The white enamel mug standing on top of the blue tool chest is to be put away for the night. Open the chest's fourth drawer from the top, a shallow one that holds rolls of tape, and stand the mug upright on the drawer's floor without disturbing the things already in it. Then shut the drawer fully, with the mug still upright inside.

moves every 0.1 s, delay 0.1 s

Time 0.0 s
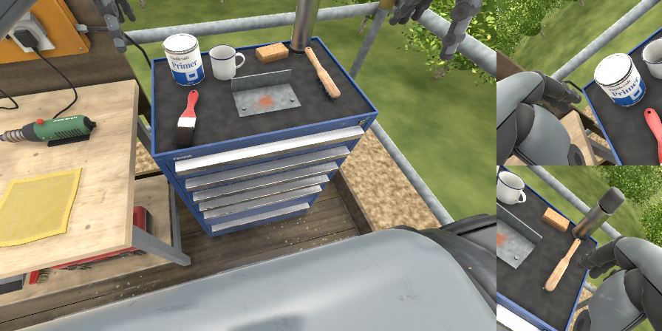C558 R573545346500600501477499597096t517487622i529606624m506607625r482607621e621556272 L438550360500600500524500403096t517513622i529394623m506393625r482393621e387549280

hold
R500502500 L500502500
R500509500e500509500 L500509500e500509500
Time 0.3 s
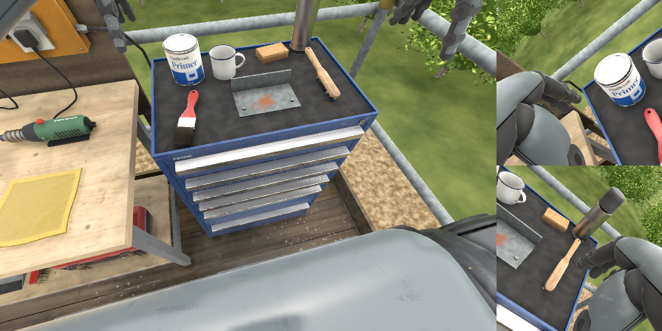C558 R573545346500600501477499597096t517487622i529606624m506607625r482607621e621556272 L438551361501600500524500403096t517513622i529394623m506393625r482393621e387549280

R500518500e500518500 L500518500e500517500
R500524500e500524499 L500524500e499523500
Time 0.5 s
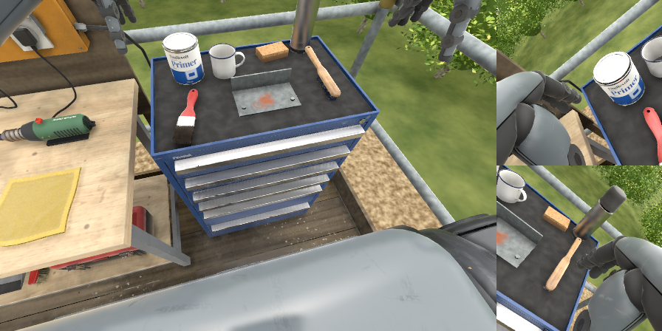C558 R573546347500600501477499597096t517487622i529606624m506607625r482607621e621555272 L438551361501600500524500403096t517513622i529394623m506393625r482393621e387548280

R500525500e500524499 L500525500e499524499
R500524500e500524499 L500524500e500524500
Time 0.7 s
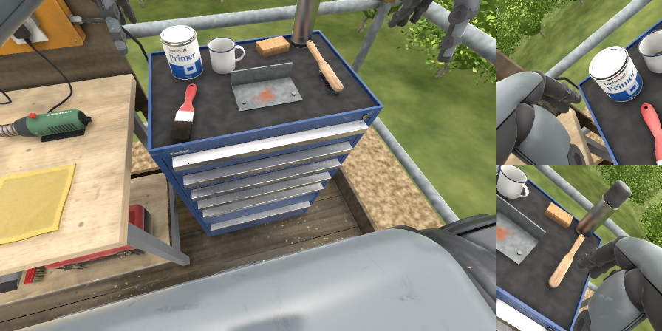C558 R573546346500600501477499597096t517487622i529606624m506607625r482607621e621556271 L438552360501600500524500403096t517513622i529394623m506393625r482393621e387548279

R500520500e500521500 L500520500e500520500
R500518500e500518500 L500518500e500518500
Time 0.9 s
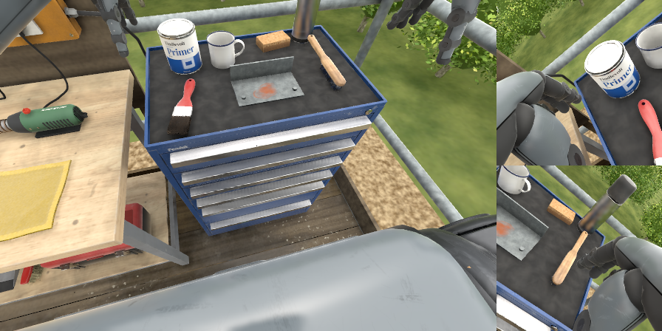C558 R573547346500600501477499597096t517487622i529606624m506607625r482607621e621557271 L438552361501600500524500403096t517513622i529394623m506393625r482393621e387549279

R500516500e500516501 L499516499e500517500
R499510500e500511502 L500510500e501514501
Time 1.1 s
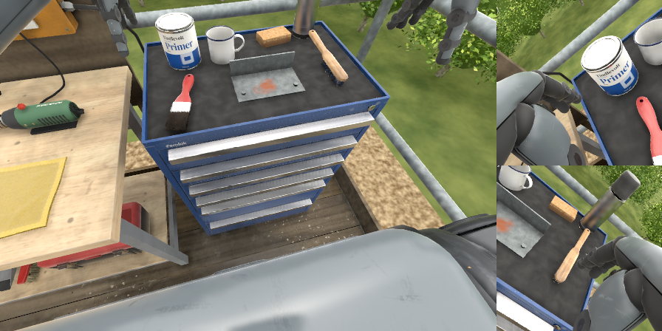C558 R573547347500600501477499597096t517487622i529606624m506607625r482607621e621557271 L438552361501600500524500403096t517513622i529394623m506393625r482393621e387549279

hold
R500499499 L500499500
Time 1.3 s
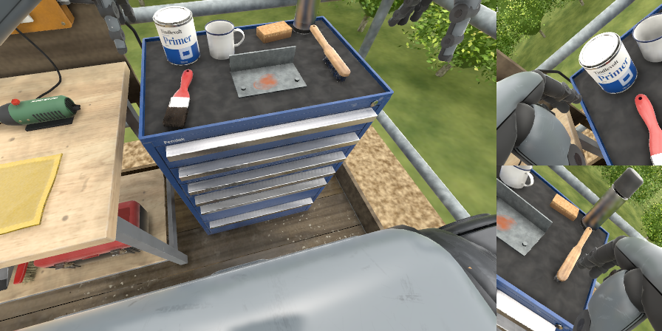C558 R573545347500600501477499597096t517487622i529606624m506607625r482607621e621556272 L438551361501600500524500403096t517513622i529394623m506393625r482393621e387549279

L500499499
hold
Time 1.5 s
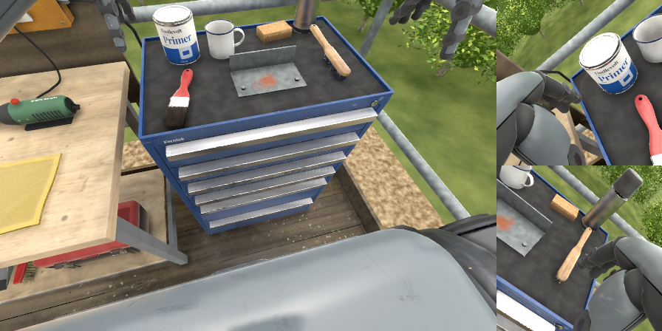C558 R573545346500600501477499597096t517487622i529606624m506607625r482607621e621556272 L438550361501600500524500403096t517513622i529394623m506393625r482393621e388549280

hold
Rt507504502i500503499m500501500
Rt537526501i501512494m500509498r500504499
